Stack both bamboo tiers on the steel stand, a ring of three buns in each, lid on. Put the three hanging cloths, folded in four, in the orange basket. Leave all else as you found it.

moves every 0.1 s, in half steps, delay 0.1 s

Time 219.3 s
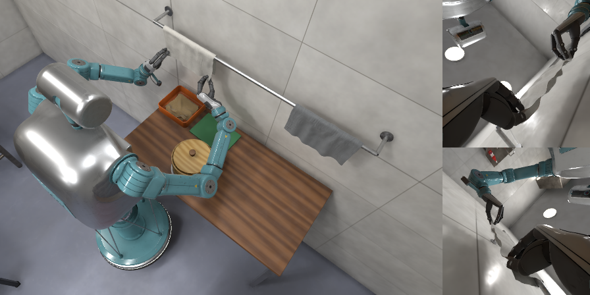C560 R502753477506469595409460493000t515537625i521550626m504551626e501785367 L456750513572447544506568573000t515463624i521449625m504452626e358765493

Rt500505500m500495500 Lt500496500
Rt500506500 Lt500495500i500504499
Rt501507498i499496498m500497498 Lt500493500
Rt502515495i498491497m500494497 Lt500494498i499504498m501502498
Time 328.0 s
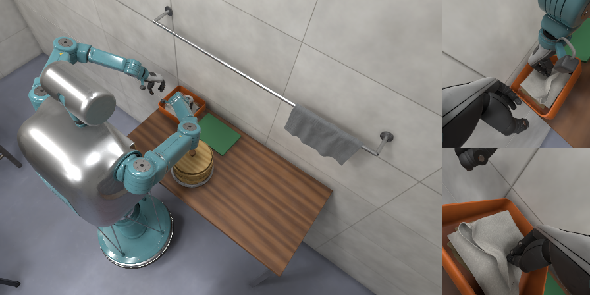C560 R476839498498600495544505590000t513547622i523543623m505551626e485765412 L437814510493600495421491440032t515477624i521430626m504430625e350744501

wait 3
R500492500t504511496i497494497m500492496
R500482500t504510496i497495497m500493496
R500470500t504505498i498498499m500496497
R500466500502498500500t504499500i500504501m500499498
R498466498510494497500t504489502i501513502m500507500
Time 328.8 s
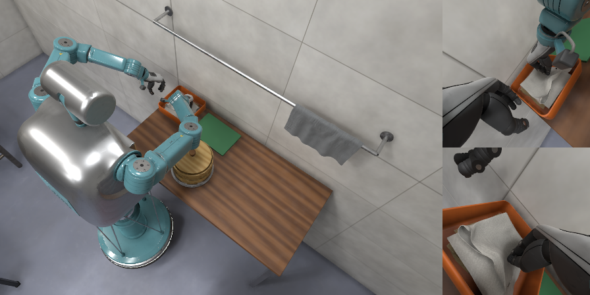C560 R476835498498600496543505590000t511547622i520545624m504553626e488763412 L437814510493600495421491440032t515477624i521430626m504430625e350744501

R498468494520492493500t504493502i501510502m500502499
R491470489523490491500t503487502i501514502m500506499
R489470485524488493500t502494501i500506501m500502499
R485472483524488493500t501491501i500508500m500507500e534500470
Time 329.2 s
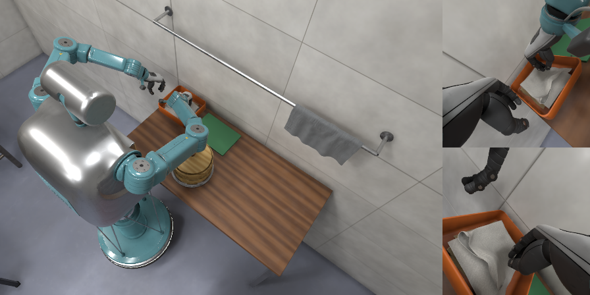C560 R475828497503600509537490592005t514537624i522557625m504558625e496762406 L437814510493600495421491440032t515477624i521430626m504430625e350744501

R483476481524490493500t501497501i500502500m500502501e528502470
R483480481522490493500t501493500i500507500m500507500
R483484481520490493500t500498500i500502500m500502500
R485488483516492493500t500493500i500507500m500507500
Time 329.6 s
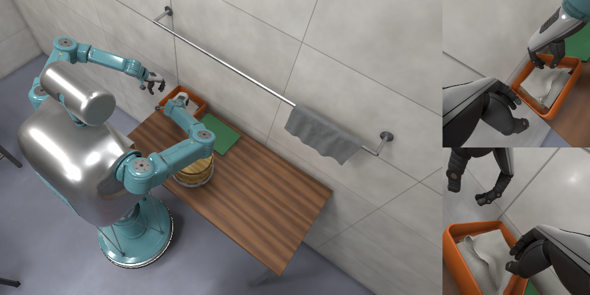C560 R471822494508596528528471591019t515530624i521564626m504564625e501763400 L437814510493600495421491440032t515477624i521430626m504430625e350744501

R489492489512496495500
R496496494t500495500
hold
hold
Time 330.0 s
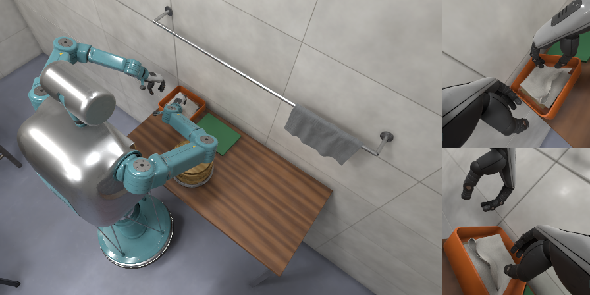C560 R470821492509594533526466590029t515525624i522569626m504569626e502765398 L437814510493600495421491440032t515477624i521430626m504430625e350744501

hold
hold
L504500498500506500500
L510500495500514502500
L516502493498520502500
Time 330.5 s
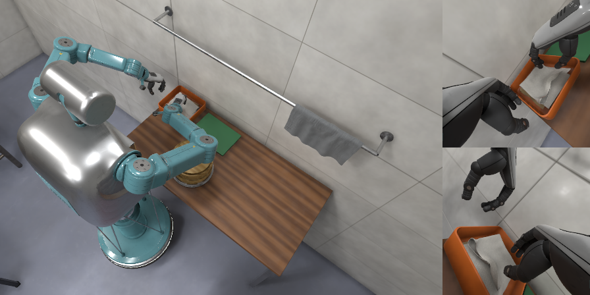C560 R470821492509594533526466590029t515524624i522569626m504569626e502765398 L438814509492600495418491443032t515477624i521430626m504430625e351743501

L518506493498526502500
L519508491498528502500
L517510491500528502500t500499500i500501500
L517512491500528504500
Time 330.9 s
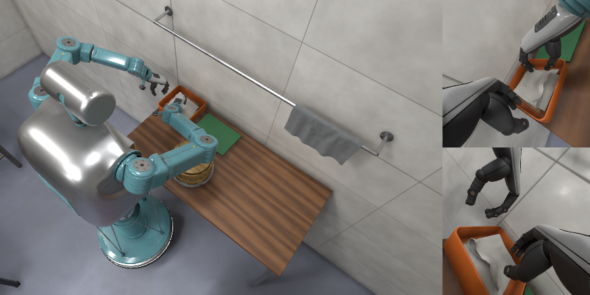C560 R470821492509594533526466590029t515524624i522569626m504569626e502765398 L442816507489599497408489463031t515476624i521430626m504430625e355743502

L517512491498528504500m500501500
L517514491498528502500
L517516491498528502500
L517520491498528504500
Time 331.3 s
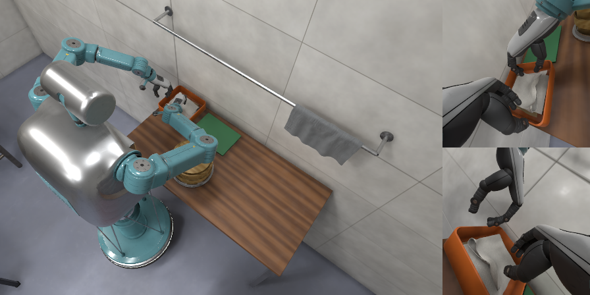C560 R470821492509594533526466590029t515524624i522569626m504569626e502765398 L445818506486599498403486480030t515476624i521431626m504431625e360745501

L517522491500528504500
L515526491500528504500
L514530493500526504500
L510532495500518502500e524514495
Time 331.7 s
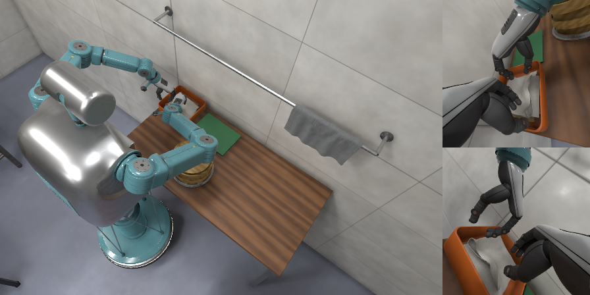C560 R470821492509594533526466590029t515524624i522569626m504569626e502765398 L449825504483599501401483502030t515476624i521431626m504431625e366748500

L504532500500510502500e516512495
L500530500
L498528498
L500520500
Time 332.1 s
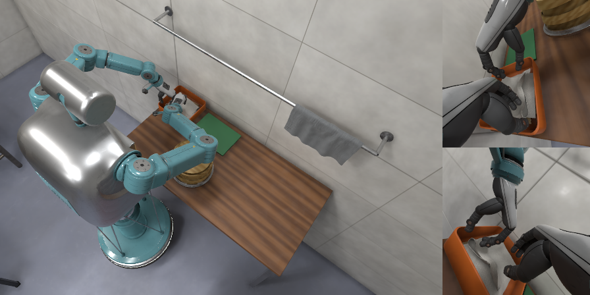C560 R470821492509594533526466590029t515524624i522569626m504569626e502765398 L449831504482598501402482505030t515476624i521431626m504431625e368751499

L500516500
hold
hold
hold
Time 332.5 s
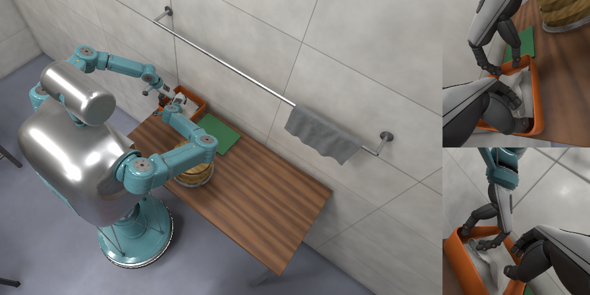C560 R470821492509594533526466590029t515524624i522569626m504569626e502765398 L449832504482598501402482505030t515476624i521431626m504431625e369752499

L500504502500500498500t500499500i500502500m500501500
L502510502500500496500t500497500i500504500m500503500
L502512500500500494500t500496499i500503499m500502499
L500510500500500494500t501491498i500506498m500503499
L498508500500500494500t500496500i500503500m500504500
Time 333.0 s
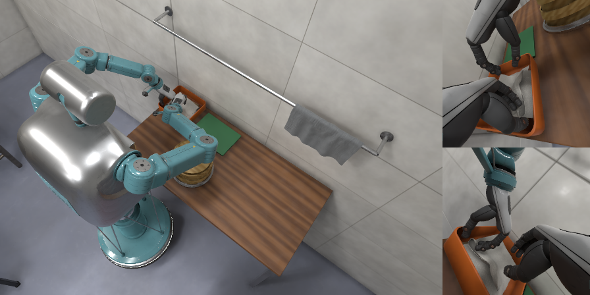C560 R470821492509594533526466590029t515524624i522569626m504569626e502765398 L449834504485599501401485505024t515473624i521434625m504433625e368754498

L498506500500500492500t500497500i500502500m500501500
L498504500499500490500t500503501i500498501m500501501
L498504500499500490500t500498500i500504500m500504500
L498502500500500492500i500503500
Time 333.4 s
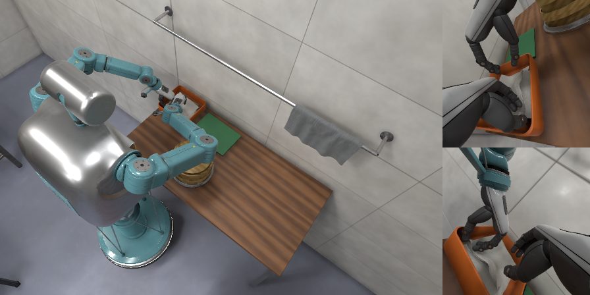C560 R470821492509594533526466590029t515524624i522569626m504569626e502765398 L449835504492600501400492505018t515470624i521436625m504436625e365755498

L500500500500500494500t500496500i500504500m500505500
Lt500497500i500504500m500504500
Lt500497500
Lt500497499
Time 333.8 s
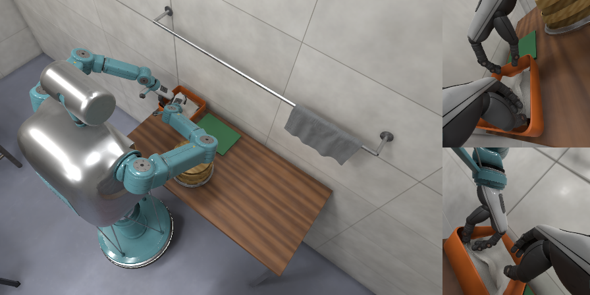C560 R470821492509594533526466590029t515524624i522569626m504569626e502765398 L449835504495600500400495505009t516466624i521442625m504442625e363756498

Lt501490497i499506498m500504499
Lt501483494i499510496m500506497
Lt501484494i499510496m500506497
Lt501489496i500507497
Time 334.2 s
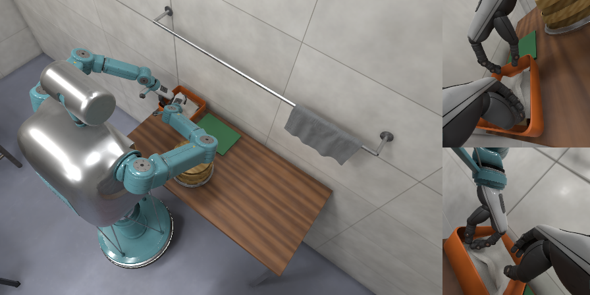C560 R470821492509594533526466590029t515524624i522569626m504569626e502765398 L449835504495600500400495505000t516456621i520447623m504445624e363756498

hold
Li500507497
Lt501490496m501505498
hold
Li499508497
Lm500505498
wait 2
L500494500t501489496
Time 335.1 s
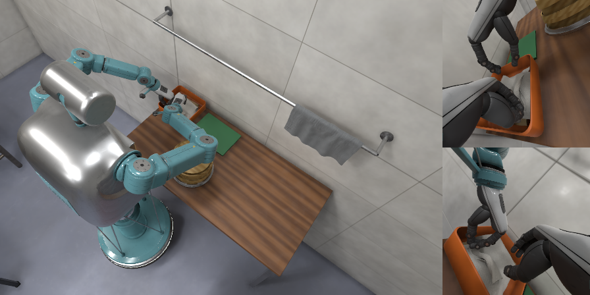C560 R470821492509594533526466590029t515524624i522569626m504569626e502765398 L449835504495600500400495505000t516456621i521447624m504446624e363756498

L500488500500498498500
L500480502500496496500
L500476504500496494500i499509497m501506498
L500474504500498494500
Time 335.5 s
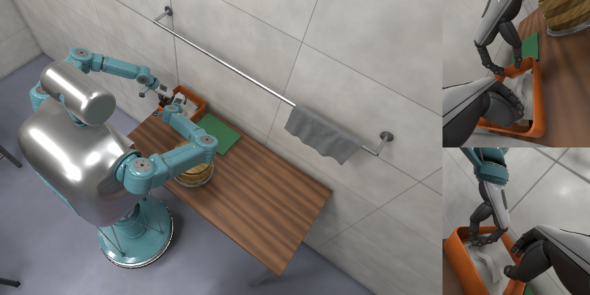C560 R470821492509594533526466590029t515524624i522569626m504569626e502765398 L449831505498600500400498502000t516456622i521447624m504446625e361754499

L500474504500496494500t502489495
L502474504500494492500t502488495i499509496
L504476506499494490500m500506497e486486505
L504476508501492490500
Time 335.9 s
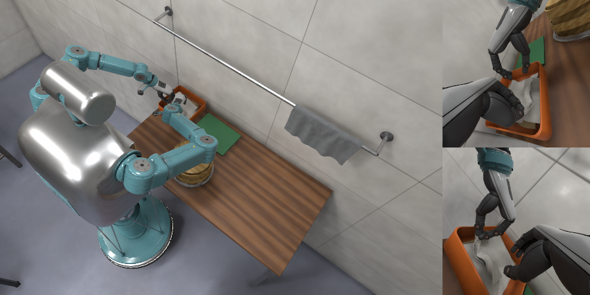C560 R470821492509594533526466590029t515524624i522569626m504569626e502765398 L450826506504600500400504498000t516456622i520448624m504446625e358752500

L504474508501492490500
L504476508499492490500i500509496
L505478510499492490500
L507478510500492492500
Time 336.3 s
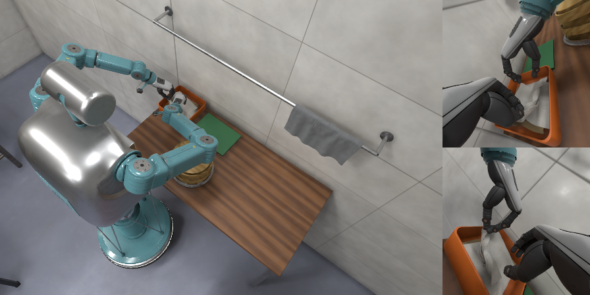C560 R470821492509594533526466590029t515524624i522569626m504569626e503765398 L451821507510599501401510493000t516456622i521448624m504446625e355751500

L507478510502492492500
L509478509502492492500
L507480512502492492500
L509482511502492492500
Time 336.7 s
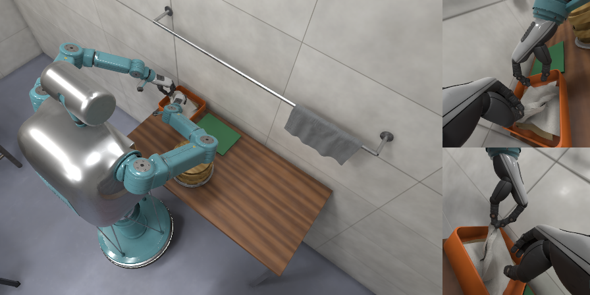C560 R470821492509594533526466590029t515524624i522569626m504569626e503765398 L453816510516599502402516487000t516456622i521448624m504446625e353750500

L507484510502492492500
L506488508502494494500
L504490508500496496500
hold
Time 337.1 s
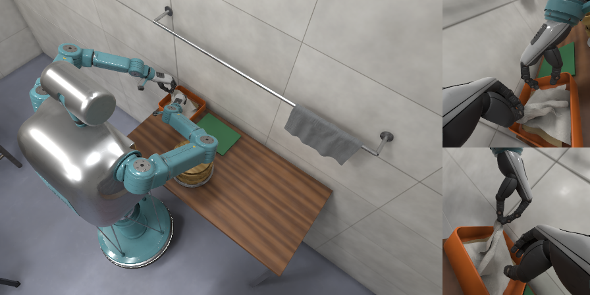C560 R470821492509594533526466590029t515524624i522569626m504569626e503765398 L455814511520598504404521483000t516456622i521448624m504446625e353751500

hold
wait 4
L502496504
L504492508502498498500
L509488511502496498500
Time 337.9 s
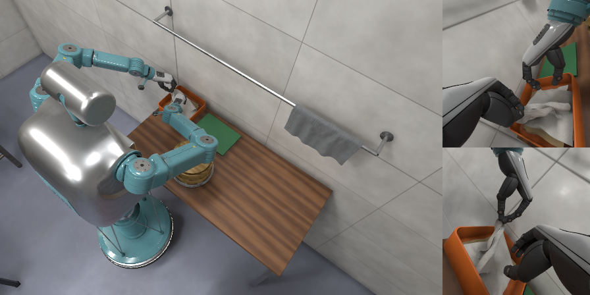C560 R470821492509594533526466590029t515524624i522569626m504569626e503765398 L455813512521598504404521483000t516456622i521448624m504446625e353751500

L509486513500496496500
L511482515500496496500
L509484517502496496500
L511486517502496496500
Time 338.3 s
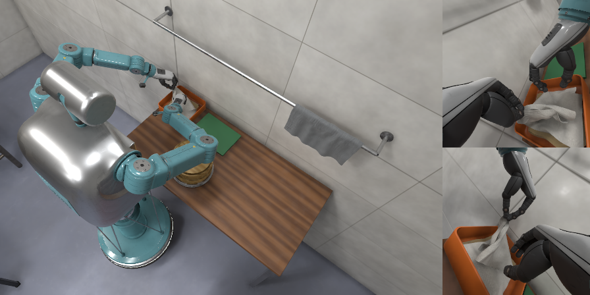C560 R470821492509594533526466590029t515524624i522569626m504569626e503765398 L457810515523597505405524480000t516456622i521448624m504446625e354750501

L511488517502496496500
L511488517502496496500
L509490515
L507492512500498498500
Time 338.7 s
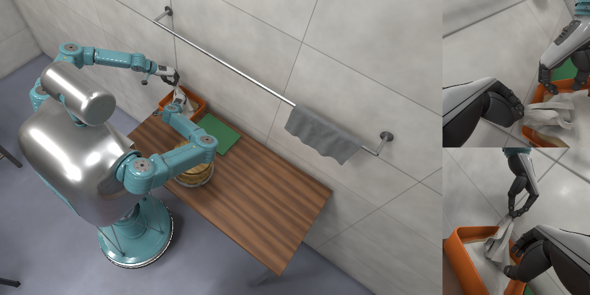C560 R470821492509594533526466590029t515524624i522569626m504569626e503765398 L460807519526596507406527477000t516456622i521448624m504446625e355750501

L505496510500498498500
hold
hold
hold
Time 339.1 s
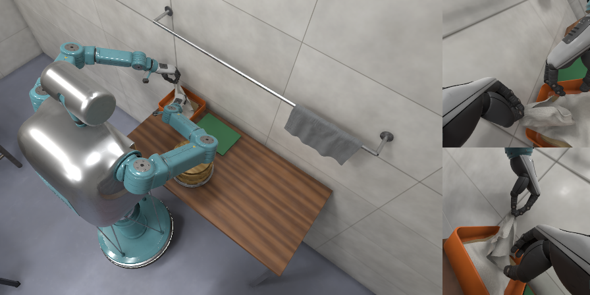C560 R470821492509594533526466590029t515524624i522569626m504569626e503765398 L460806521527596507407527477000t516456622i521448624m504446625e356750501

hold
hold
hold
hold
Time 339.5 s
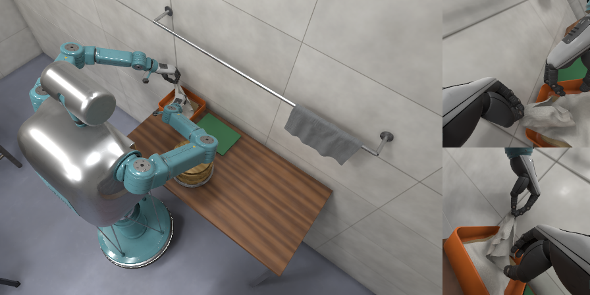C560 R470821492509594533526466590029t515524624i522569626m504569626e503765398 L460806520527596507407528477000t516456622i521448624m504446625e356750501

hold
hold
hold
hold
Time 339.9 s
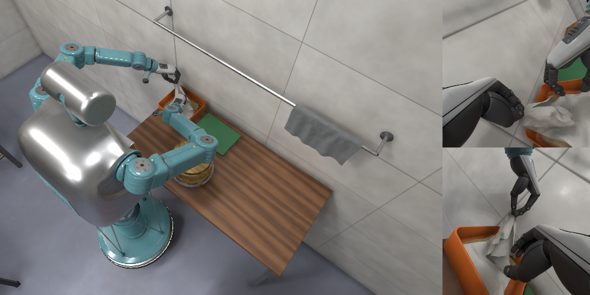C560 R470821492509594533526466590029t515524624i522569626m504569626e503765398 L460806520527596507407527477000t516456622i521448624m504446625e356750501

hold
R500502502502502500500
R500504504504506498500i500501500m500501500
R498506508506510498500
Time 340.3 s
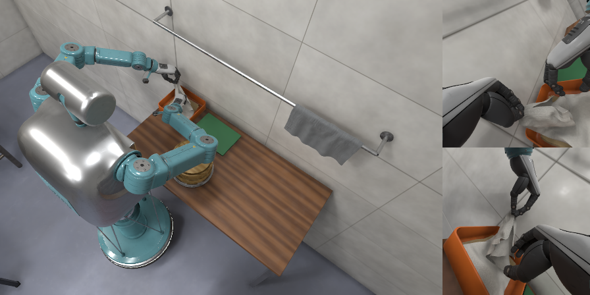C560 R470821492510594534527465590029t515524624i522569626m504569626e502766398 L460806520527596507407527477000t516456622i521448624m504446625e356750501

R499508510508514498500t500499500
R497508512510516495500
R495508512510514495500
R495506512510514495500
